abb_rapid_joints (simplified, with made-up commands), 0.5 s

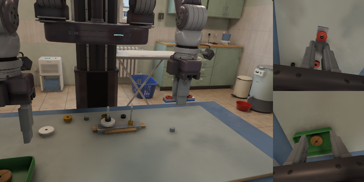R joints 3 58 21 59 0 39 -3, 582 -217 82, 6 0 -100, 1 100 0, 51. L joints 1 28 55 60 0 37 -90, 487 197 103, 0 0 -100, 100 1 0, 19. Torso joints 837. Base. Camera 952 -72 308, -90 27 -34, 26 96 6
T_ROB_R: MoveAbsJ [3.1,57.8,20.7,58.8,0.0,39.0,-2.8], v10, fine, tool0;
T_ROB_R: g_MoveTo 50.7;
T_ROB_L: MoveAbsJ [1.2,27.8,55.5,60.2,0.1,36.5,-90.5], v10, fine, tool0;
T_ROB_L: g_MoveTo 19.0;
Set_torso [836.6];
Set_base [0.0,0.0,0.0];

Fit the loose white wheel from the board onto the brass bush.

T_ROB_R: MoveAbsJ [-1.4,40.8,34.4,81.3,-0.6,23.3,1.8], v300, fine, tool0;
T_ROB_L: MoveAbsJ [1.1,27.6,55.7,60.3,-0.1,36.1,-90.3], v10, fine, tool0;
T_ROB_L: g_MoveTo 0.0;
Set_base [0.0,-0.1,0.0];
